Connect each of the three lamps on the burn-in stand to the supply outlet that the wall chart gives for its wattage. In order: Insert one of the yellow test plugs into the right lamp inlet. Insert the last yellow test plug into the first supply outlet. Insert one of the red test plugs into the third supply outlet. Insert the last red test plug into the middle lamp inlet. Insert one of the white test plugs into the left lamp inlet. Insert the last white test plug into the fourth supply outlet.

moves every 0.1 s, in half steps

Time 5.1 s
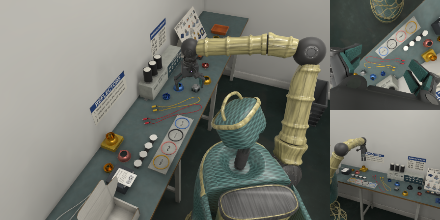C546 R521722506500600500401500488112e634650470

hold
B500500496
B500500485
B500500471
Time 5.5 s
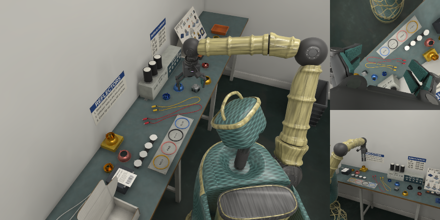C546 R524722508500600500400500491112e636650469

B500500457
R504498499 B500500445
B500500436
R502500500 B500500430
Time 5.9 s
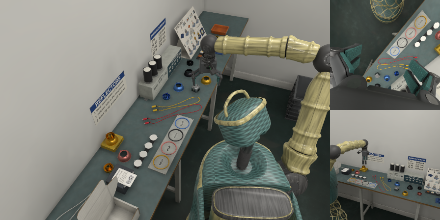C546 R543721512500600500400500506112e649650457

B500500426
R500500500 B500500426
B500500430
B500500437
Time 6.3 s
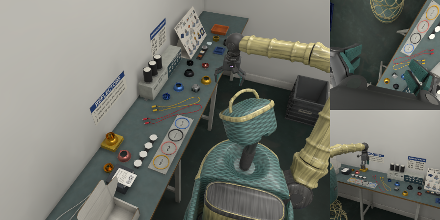C546 R576721514500600500404500529112e664650437

B500500446
B500500457
R496500501 B500500470
B500500485
